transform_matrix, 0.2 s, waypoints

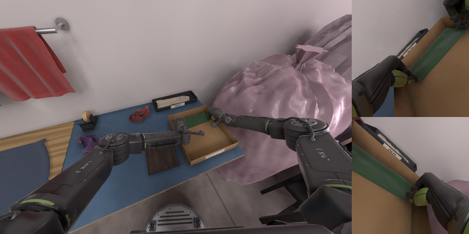R 670 -271 809, 38 8 -92, 86 32 38, 0, tips 9 42 123, 17 47 124, 6 45 63, -10 42 56, -22 41 51. L 594 -59 811, 38 7 -92, -93 -1 -38, 0, tips 13 -42 125, 18 -50 125, 6 -44 66, -10 -41 58, -21 -40 53. Base. Head -3 46. Camera 105 -6 1423, 69 -3 -72, -5 -100 0
right matrix: -0.329 0.865 0.379 0.670 0.943 0.323 0.082 -0.271 -0.051 0.385 -0.922 0.809; gripper: 0.000; thumb: 0.009 0.042 0.123; index: 0.017 0.047 0.124; middle: 0.006 0.045 0.063; ring: -0.010 0.042 0.056; little: -0.022 0.041 0.051
left matrix: 0.035 -0.925 0.378 0.594 -0.997 -0.009 0.072 -0.059 -0.064 -0.379 -0.923 0.811; gripper: 0.000; thumb: 0.013 -0.042 0.125; index: 0.018 -0.050 0.125; middle: 0.006 -0.044 0.066; ring: -0.010 -0.041 0.058; little: -0.021 -0.040 0.053
base: 0.000 0.000 0.000
head: -0.050 0.804

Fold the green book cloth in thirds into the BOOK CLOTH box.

right matrix: -0.328 0.865 0.380 0.672 0.943 0.322 0.082 -0.271 -0.051 0.385 -0.921 0.811; thumb: 0.017 0.062 0.115; index: 0.020 0.030 0.116; middle: 0.006 0.045 0.062; ring: -0.011 0.042 0.056; little: -0.021 0.042 0.051
left matrix: 0.035 -0.925 0.378 0.598 -0.997 -0.009 0.072 -0.057 -0.063 -0.379 -0.923 0.812; thumb: 0.017 -0.066 0.116; index: 0.021 -0.027 0.114; middle: 0.006 -0.045 0.064; ring: -0.010 -0.042 0.057; little: -0.021 -0.041 0.052
head: -0.052 0.804
